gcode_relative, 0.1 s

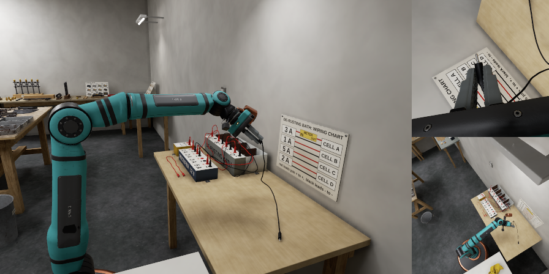R 780 -181 324, 49 -63 -61, -31 53 -79, 10. Camera 77 -890 619, 51 81 -28, 85 -53 1

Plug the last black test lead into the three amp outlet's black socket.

G91 G1 X6.1 Y29.3 Z-3.8 A2.1 B-3.6 C-2.0 S0.0
